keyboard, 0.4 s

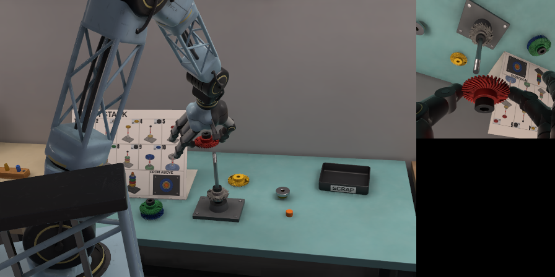R -62 710 1338, -8 89 45, -98 1 -20, 67, tips 0 -46 176, 30 95 176, 0 44 178, -30 98 175. Camera 975, -4 47 88, 100 8 0

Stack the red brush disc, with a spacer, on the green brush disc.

> a82 f25 w3 x15 ring 0 -1 1
